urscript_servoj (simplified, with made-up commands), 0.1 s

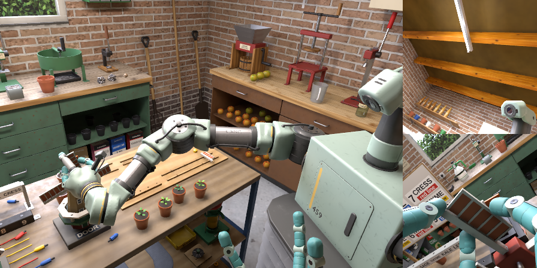R joints 94 22 -120 67 70 -130 -40, 707 -404 305, 42 -91 -1, -35 -16 -92, 42, tips 0 -36 148, 30 14 147, -17 7 147. L joints 15 22 -10 135 -30 35 -88, 339 117 475, 5 -56 83, -6 82 56, 142, tips 0 82 147, 71 -41 147, -71 -41 147. Torso joints 401. Base. Camera 557 379 813, -27 -84 -48, -96 28 5
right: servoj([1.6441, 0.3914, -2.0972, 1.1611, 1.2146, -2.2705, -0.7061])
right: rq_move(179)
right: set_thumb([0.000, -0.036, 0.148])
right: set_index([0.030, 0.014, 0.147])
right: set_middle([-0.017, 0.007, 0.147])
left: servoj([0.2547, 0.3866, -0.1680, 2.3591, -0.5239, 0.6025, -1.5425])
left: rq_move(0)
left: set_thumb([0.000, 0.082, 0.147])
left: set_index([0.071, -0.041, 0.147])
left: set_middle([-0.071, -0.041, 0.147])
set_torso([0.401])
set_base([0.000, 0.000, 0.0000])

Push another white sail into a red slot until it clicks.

right: servoj([1.6196, 0.3939, -2.1018, 1.1600, 1.2084, -2.2671, -0.6868])
right: rq_move(205)
right: set_thumb([0.000, -0.028, 0.147])
right: set_index([0.020, 0.013, 0.145])
right: set_middle([-0.005, 0.008, 0.143])
left: servoj([0.2575, 0.3855, -0.1705, 2.3559, -0.5253, 0.6029, -1.5432])
